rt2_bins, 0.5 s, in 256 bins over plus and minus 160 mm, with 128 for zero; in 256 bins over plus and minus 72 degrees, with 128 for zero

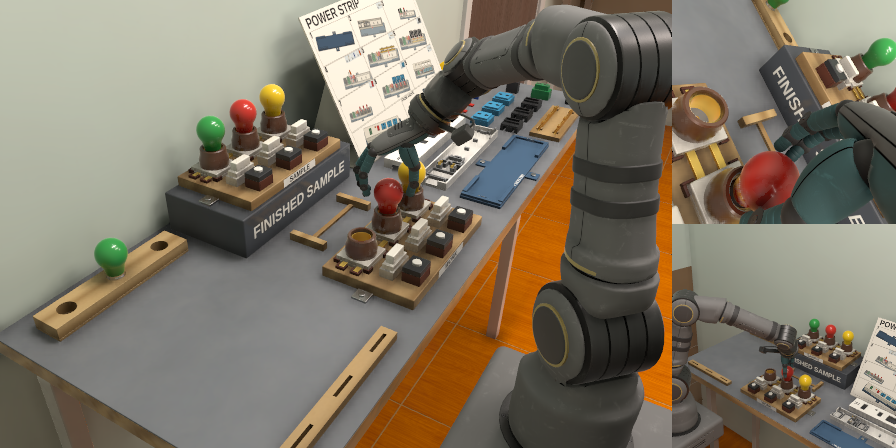R 400 -193 98, 0 -1 -100, 91 42 -1, 53, tips 13 6 105, 19 72 105, 6 72 106. Base. Camera 26 560 578, 44 -71 -54, -85 -53 0

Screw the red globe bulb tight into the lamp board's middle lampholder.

0 128 128 127 128 128 210 117 128 132 128 129 124 128 128 124 128 128 128 128
